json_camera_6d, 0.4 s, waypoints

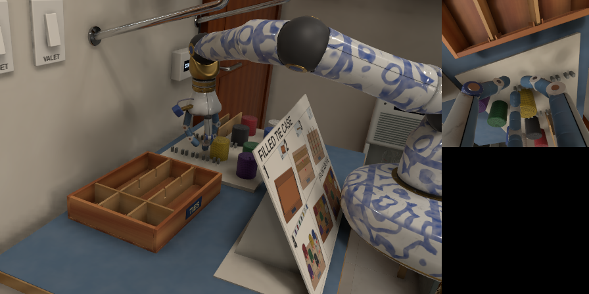R -47 -13 1112, -3 89 45, -30 -44 85, 21, tips 0 -18 147, 16 9 146, -16 9 147. Base. Camera 1337, 10 -92 -39
{"arm": {"position": [-0.047, -0.013, 1.112], "rotation": [-0.954, 0.109, -0.278, -0.297, -0.439, 0.848], "gripper": 0.021, "thumb": [0.000, -0.018, 0.147], "index": [0.016, 0.009, 0.146], "middle": [-0.016, 0.009, 0.147]}, "base": [0.000, 0.000, 0.000]}

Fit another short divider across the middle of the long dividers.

{"arm": {"position": [-0.002, -0.066, 1.244], "rotation": [-0.715, 0.340, -0.611, -0.697, -0.408, 0.589], "gripper": 0.021, "thumb": [0.000, -0.018, 0.147], "index": [0.016, 0.009, 0.146], "middle": [-0.016, 0.009, 0.147]}, "base": [0.000, 0.000, 0.000]}
